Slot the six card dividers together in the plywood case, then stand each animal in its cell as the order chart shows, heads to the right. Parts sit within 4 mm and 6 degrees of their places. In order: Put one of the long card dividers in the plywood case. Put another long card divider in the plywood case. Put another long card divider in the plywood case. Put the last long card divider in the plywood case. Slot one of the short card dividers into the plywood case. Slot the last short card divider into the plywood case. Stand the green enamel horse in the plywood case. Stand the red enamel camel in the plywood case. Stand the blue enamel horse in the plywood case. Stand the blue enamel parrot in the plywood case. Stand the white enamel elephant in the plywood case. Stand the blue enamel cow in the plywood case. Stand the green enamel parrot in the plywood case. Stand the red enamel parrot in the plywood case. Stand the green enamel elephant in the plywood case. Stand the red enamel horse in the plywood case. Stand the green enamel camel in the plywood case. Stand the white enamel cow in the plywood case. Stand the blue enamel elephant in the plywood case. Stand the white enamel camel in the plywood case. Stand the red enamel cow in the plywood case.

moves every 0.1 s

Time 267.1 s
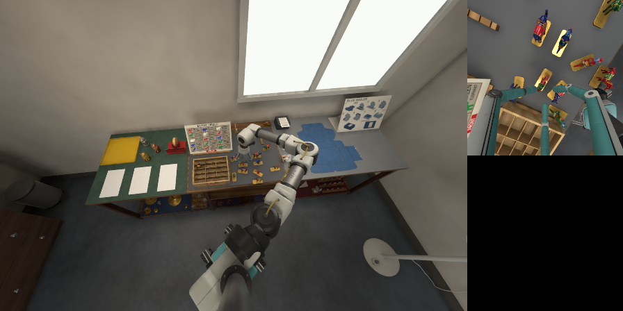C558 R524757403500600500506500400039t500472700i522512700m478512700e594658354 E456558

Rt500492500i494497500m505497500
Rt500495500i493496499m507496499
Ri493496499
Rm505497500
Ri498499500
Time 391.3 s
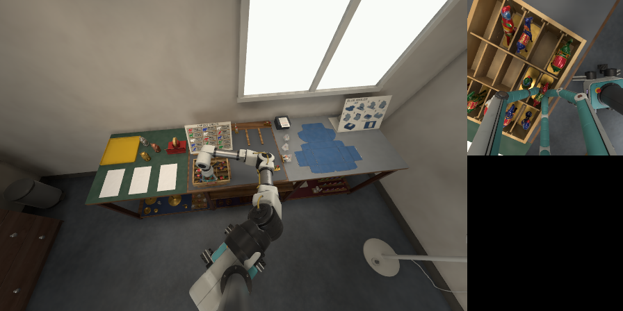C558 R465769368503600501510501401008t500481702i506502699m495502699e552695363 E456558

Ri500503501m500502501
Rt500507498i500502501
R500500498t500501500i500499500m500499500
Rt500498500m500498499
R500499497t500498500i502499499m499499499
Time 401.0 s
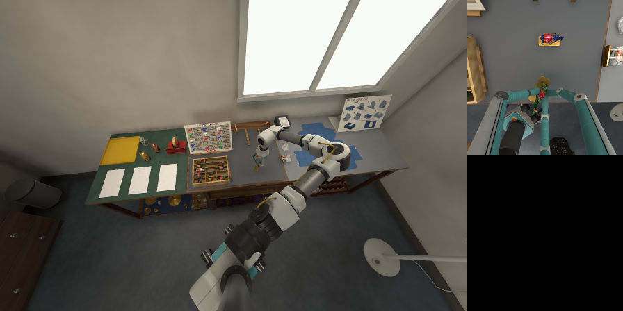C558 R552747391504600500594496467008t500482701i506502700m494503700e609636337 E456558

R455498494500457499500
R455499494501457499500
R456498494501457499500
R456498493501457499500
R456498494501457499500
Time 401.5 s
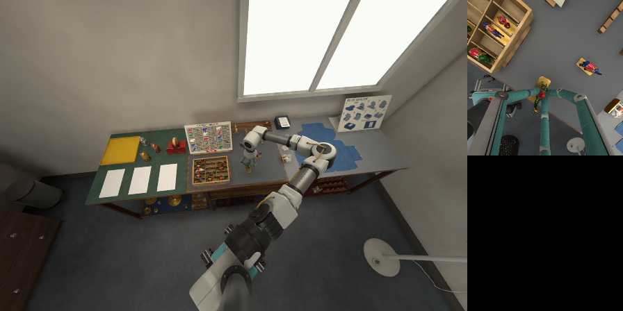C558 R533747389505600503595495531008t500482701i506502700m494503700e604648345 E456558

R455499493501457499500
R456498494501457499500
R456498494501457500500
R456498494502457500500
R456499493502456500500
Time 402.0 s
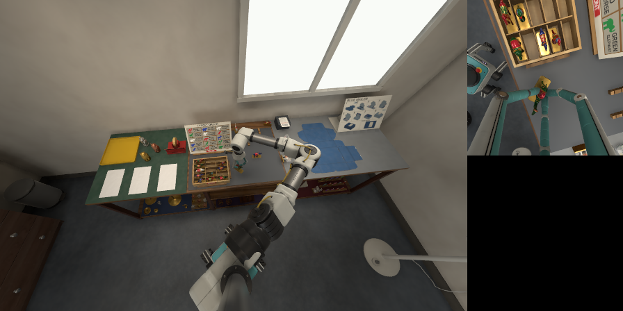C558 R514747387502600507557493582008t500482701i506502700m494503700e595662353 E456558

R455499493502456500500e475523515
R453498494502457500500
R446500493502461500500
R441504493501466500500
R449511493501476500500
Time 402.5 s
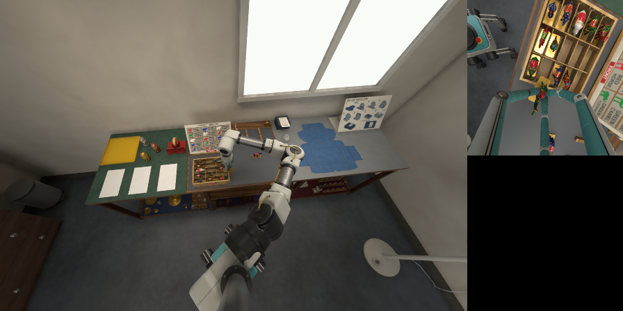C558 R492748385497600509499491600008t500482701i506502700m494503700e580674360 E456558

R463515495501487500500
R482513496
hold
R498501498500500501500
hold
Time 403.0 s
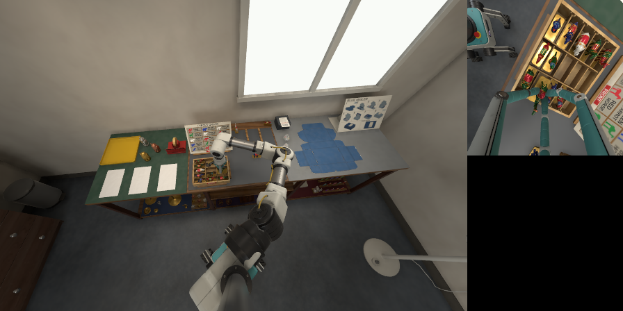C558 R483752384496599510487490599008t500482701i506502700m494503700e573680363 E456558

hold
R500498499
hold
R501498499
R501498499
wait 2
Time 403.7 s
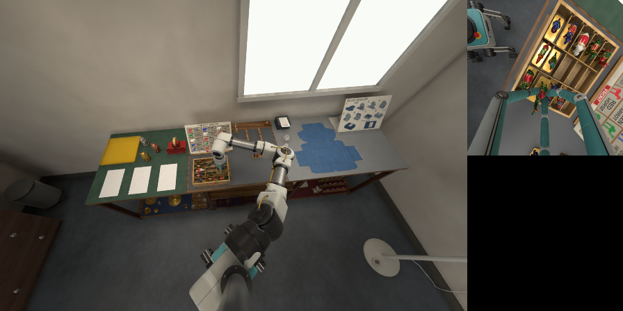C558 R483752384496599509488490599008t500482701i506502700m494503700e573680362 E456558

R501509499
R501521499501499500500
R501532499
R500534499
R500530498
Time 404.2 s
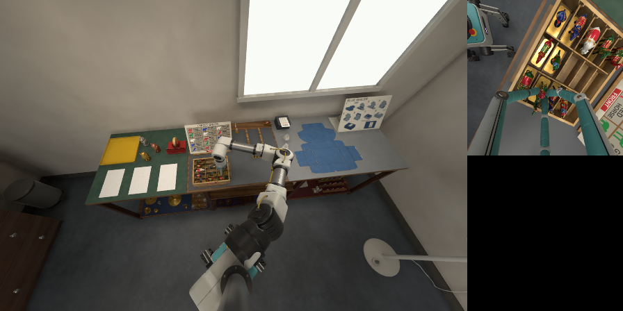C558 R483763384496599510487490599008t500482701i506502700m494503700e573683362 E456558

R499522498
R500511499
R500504499
hold
hold
hold
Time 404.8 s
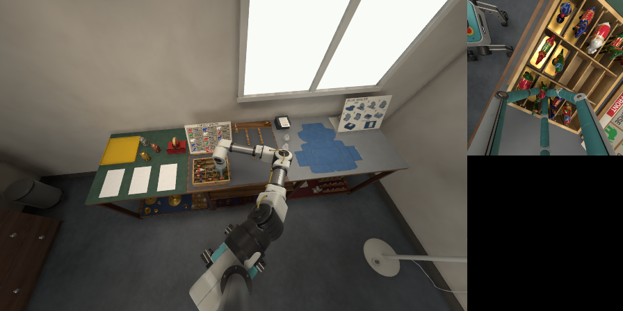C558 R483768384496599510487489599008t500482701i506502700m494503700e573685361 E456558

R500499499t500504499i500501500m500501500
Rt500499500i500500501m500500501
R500498499i501500500m499500500
R500496499t500498500i502500500m498500500
R500493499t500498500i502501499
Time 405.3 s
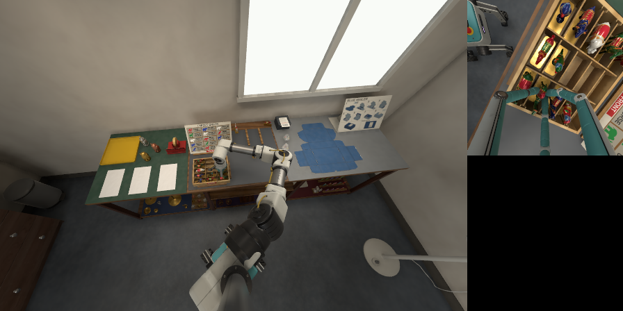C558 R483768384496599510487489599011t500480702i507503700m493504700e573685361 E456558

R501489500t500497500i503501500m497501500
R507480502500502500500t500494499i510506500m490505500
R517473505500505500500t500492498i513508499m487508499
R535472510499516500500t500496498i510507499m490507499
R549478513498528500500t500501499
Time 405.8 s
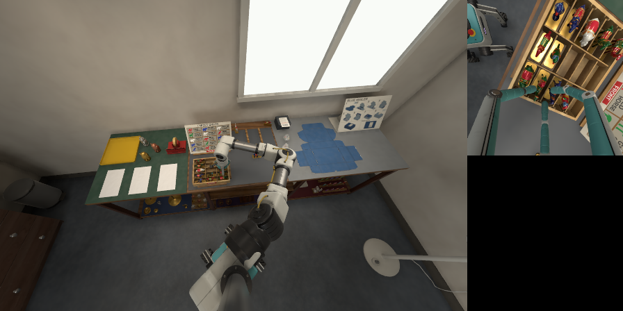C558 R488760386496599510493489599036t500471700i519511699m481511700e578680361 E456558

R553486515497540500500t500505500i501501500m499501500
R549492514496546501500
R542497513496549501500
R538498511497549501500
R536499510497549501500
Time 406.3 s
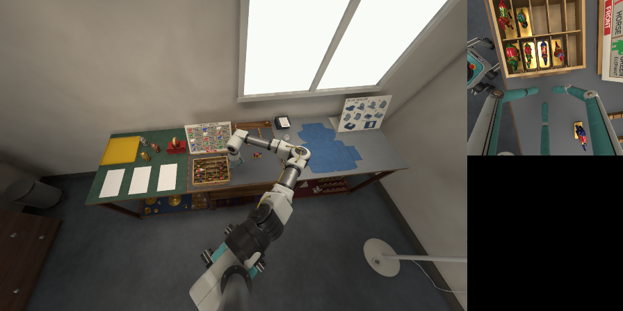C558 R509757393500600506556495583035t500476700i520512699m479512700e590669356 E456558

R536498510498550502500
R536498510498550503500
R536498511498550503500
R536499510499550503500
R536499510499550503500
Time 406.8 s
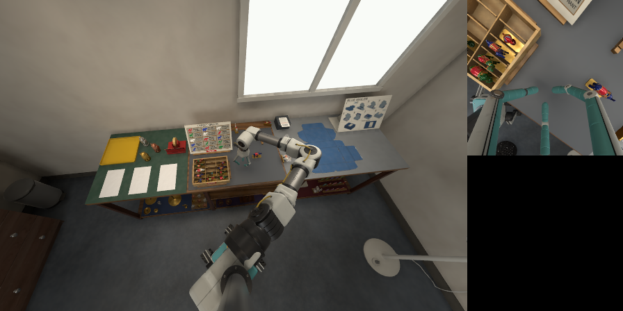C558 R524757398500600502597500522035t500476700i520512699m479512700e598660351 E456558

R536498509500549504500
R536498509500549504500
R536498509501550504500
R536499509501550503500
R536498509502550503500
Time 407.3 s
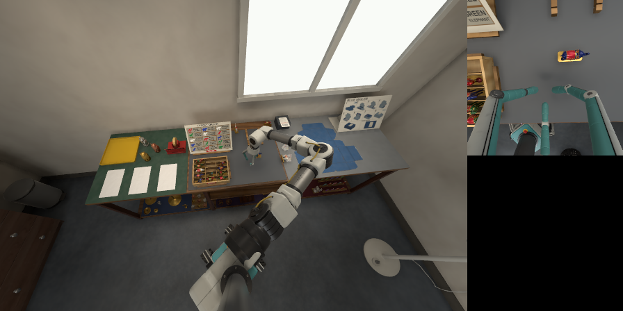C558 R540757403496600504587506450035t500476700i520512699m479512700e604647345 E456558

R536499509502550502500
R536498509503550502500e508484489
R535499508503549502500
R534498508504549502500
R535498508504549501500
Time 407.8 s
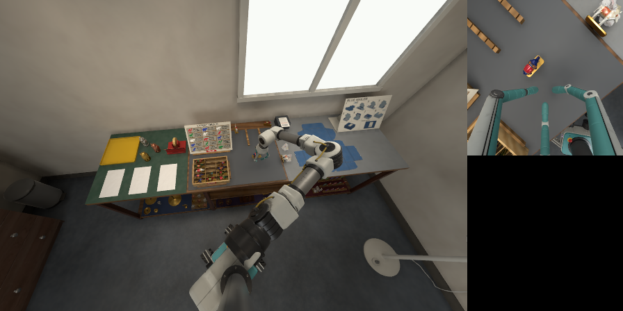C558 R555757408498599511529511405035t500476700i520512699m479512700e607639341 E456558

R534499509504550500500
R534499509504550500500
R534499509503550499500
R534498509503550499500
R534498510503550498500
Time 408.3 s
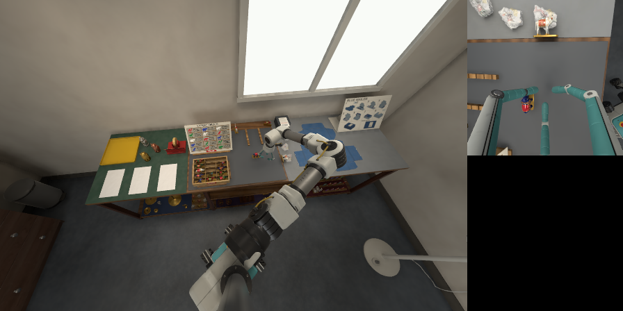C558 R571757413508599514457516411035t500476700i520512699m479512700e607636340 E456558

R534499511503550497500
R537499512503550497500
R541500513503549497500
R549504515502545497500
R554510516502539497500
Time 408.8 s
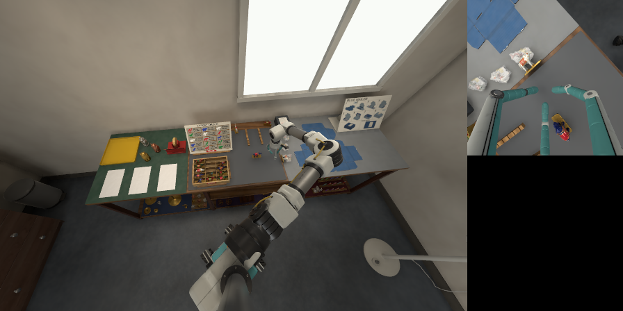C558 R589757418519598507409521463035t500476700i520512699m479512700e605639342 E456558

R547518513501527498500
R532522509501514498500
R516517504
hold
hold
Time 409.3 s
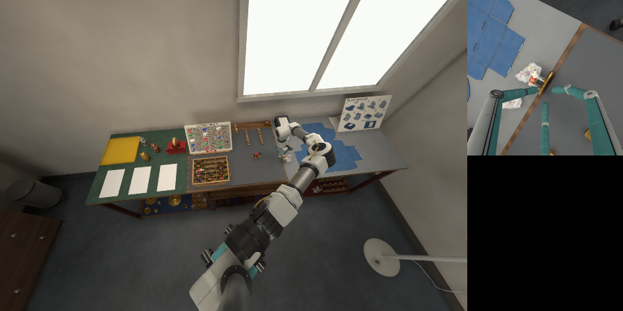C558 R602765422523597503404523486035t500476700i520512699m479512700e603646345 E456558

R500498498
R500498498500500500500
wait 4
R499498498
hold
R499498498
hold
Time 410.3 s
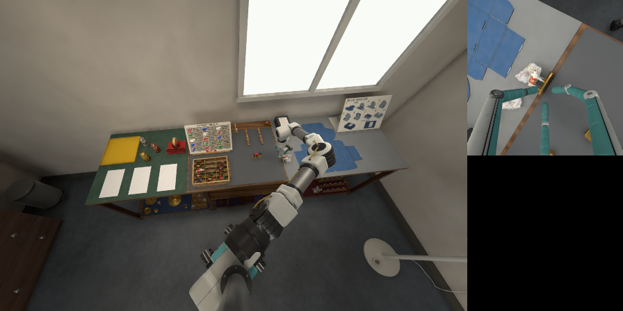C558 R602765422523597503404523486035t500476700i520512699m479512700e604646345 E456558

hold
Rt500502500i492495500m508495500
hold
Ri492495500m508496500
hold
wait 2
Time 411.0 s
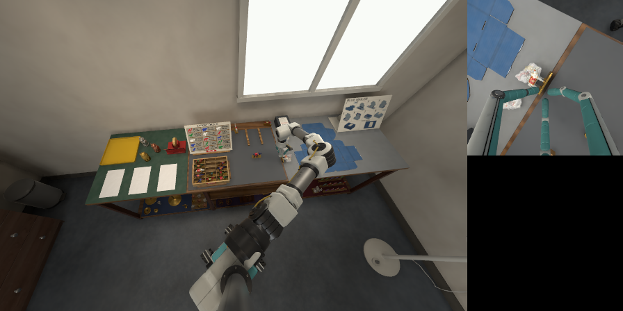C558 R602765422523597503404523486019t500478700i511506699m489507700e604646345 E456558

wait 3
R502508498501501501500
R505518498
R507526498
R507526498501500501500
R506521499
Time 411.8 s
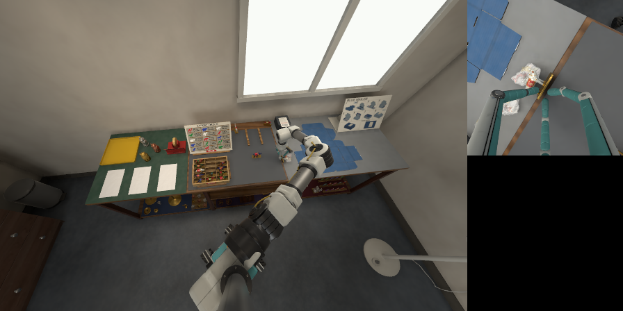C558 R604773422522598503403522487019t500478700i511506699m489507700e603651346 E456558

R507514499
hold
hold
R500499499
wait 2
Rt500508501i498499500m502498500
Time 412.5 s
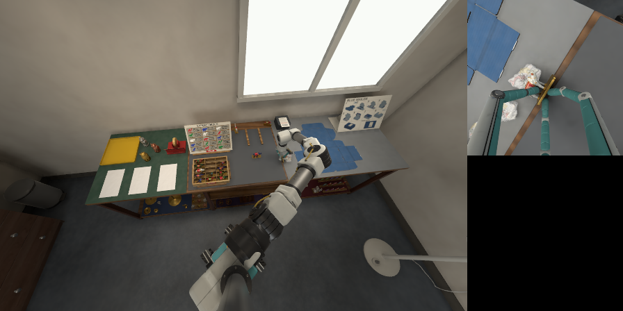C558 R605777422521598504403522487019t500478700i511506699m489507700e602653347 E456558

Rt500508500
Rt500509500
Rt500511498
Rt500510498
Rt500510498
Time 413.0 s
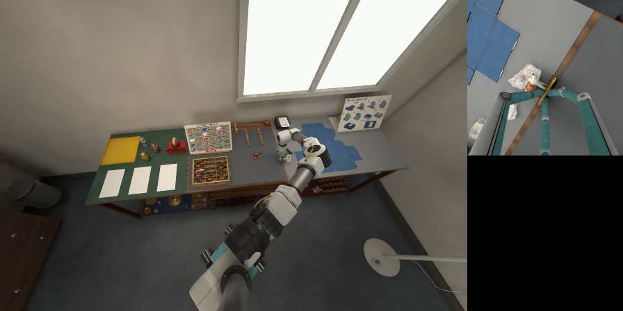C558 R605777422521598504403522487008t500491700i509506699m491506700e602653347 E456558

Rt500511498
Rt500511497i501497500m500498499
Rt500513496i501495500m500495499
Rt500513495i501492500m500492499
Rt500514494i500490499m500489499
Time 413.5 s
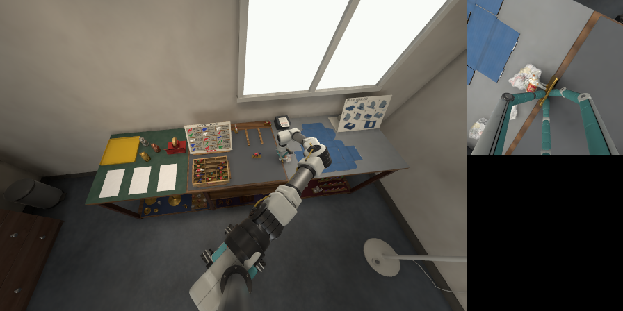C558 R606777422521598504403522487008t500495700i510508700m490508700e602653347 E456558

Rt500513494i500487498m500487498
hold
R500498498
R500494498
R500488498
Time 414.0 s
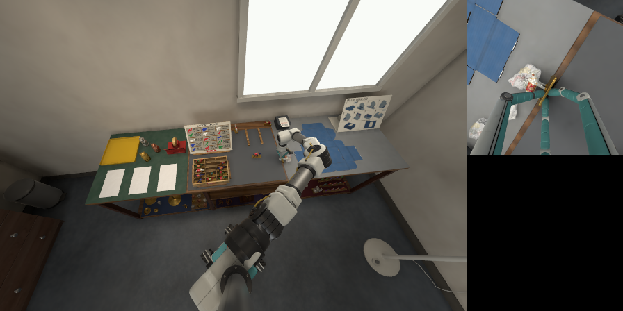C558 R605777422521598504403522487007t500493700i510506700m490506700e602653346 E456558

R500477499
R499469499
R499462498
R500461498
R500463498e504487494
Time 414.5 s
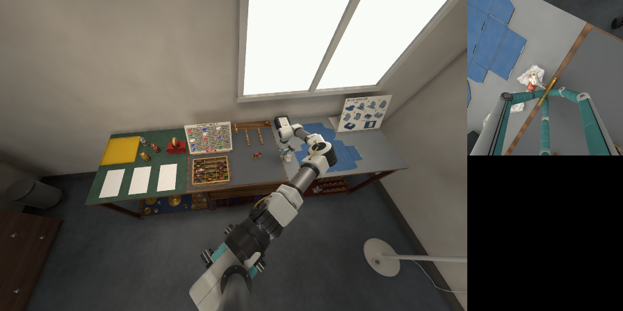C558 R605765422521598504403522487007t500493700i510506700m490506700e604644344 E456558

R500469498e504493495
R499480498
hold
hold
hold
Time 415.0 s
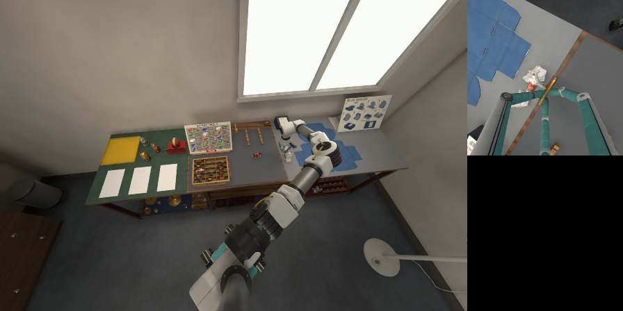C558 R605757422521598504403522487007t500493700i510506700m490506700e605641342 E456558

R492498489501499496500
R485498479501497492500
R479500473502495487500
R479501473502493484500
R480503475503492482500
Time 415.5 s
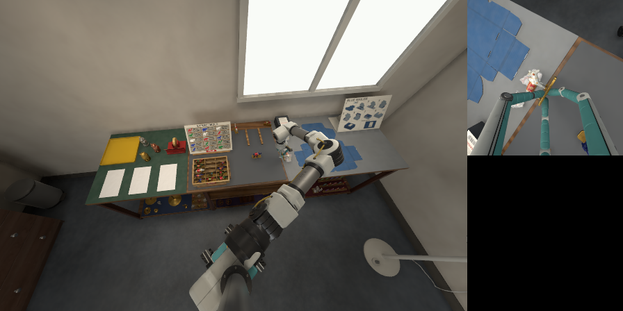C558 R600757415533594507408534483007t500493700i510506700m490506700e605637342 E456558

R481504477503492482500
R482505477504492482500
R483506478505492482500
R483508478505492482500
R483509478506492482500
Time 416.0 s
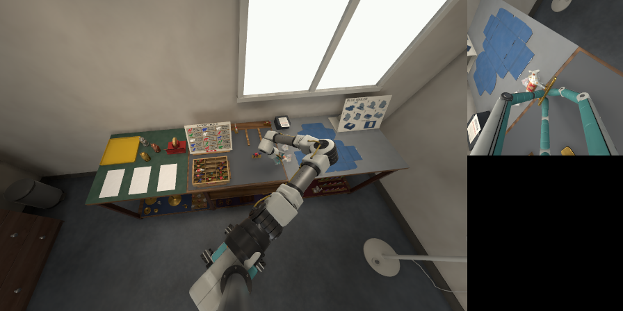C558 R595760406556581518423559475007t500493700i510506700m490506700e603642345 E456558

R484511478506492482500
R485513479507492482500
R486517480507492482500
R486520481507492483500
R487526483507493486500
